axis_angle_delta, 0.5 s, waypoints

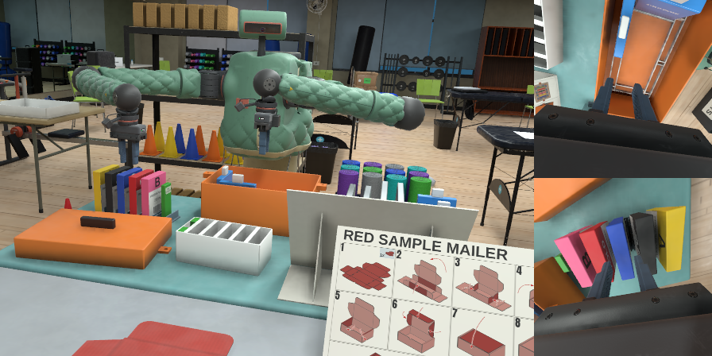R 795 -178 195, 0 0 -100, 2 -100 0, 36. L 694 261 264, 0 0 -100, -99 -13 0, 32. Camera 2077 763 586, -91 -32 -27, -34 94 5

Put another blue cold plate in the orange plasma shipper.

right position: 0.0 0.0 -0.2; rotation: -0.48 0.87 0.04 0.2
left position: -6.8 18.6 -1.4; rotation: 0.41 0.91 -0.07 0.4
